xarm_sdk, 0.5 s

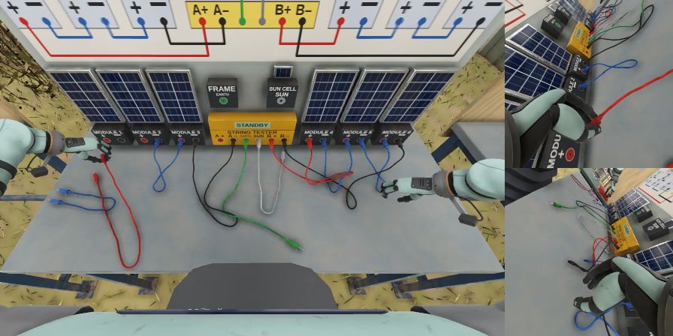R 348 -410 90, 13 -6 -99, 42 91 0, 26, tips 12 20 104, 18 58 105, 3 58 105. L 475 474 108, 15 3 -99, -57 82 -6, 8, tips 12 -28 104, 18 -49 105, 3 -49 105. Base. Head 0 54. Camera 72 0 631, 57 0 -82, 0 -100 0
right.set_servo_cartesian([348.0, -410.2, 89.7, -179.9, 8.3, 155.0])
right.set_gripper_position(274)
right.move_thumb(12.5, 19.8, 104.4)
right.move_index(17.6, 58.4, 104.9)
right.move_middle(3.0, 58.4, 105.3)
left.set_servo_cartesian([475.4, 474.4, 108.4, -176.5, 8.0, -144.5])
left.set_gripper_position(89)
left.move_thumb(12.4, -28.2, 104.0)
left.move_index(18.4, -49.1, 104.9)
left.move_middle(3.5, -49.5, 105.1)
base.move(0.0, 0.0, 0.0)
head.move(-0.1, 54.1)

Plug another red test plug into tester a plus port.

right.set_servo_cartesian([348.6, -410.5, 89.2, -180.0, 8.3, 155.0])
right.set_gripper_position(273)
right.move_thumb(12.7, 19.9, 104.1)
left.set_servo_cartesian([460.5, 388.1, 165.7, -174.2, 7.5, -153.0])
left.set_gripper_position(0)
left.move_thumb(14.4, -46.6, 96.8)
left.move_index(17.3, -38.2, 100.8)
left.move_middle(3.7, -43.5, 102.8)
base.move(0.1, 0.0, 0.0)
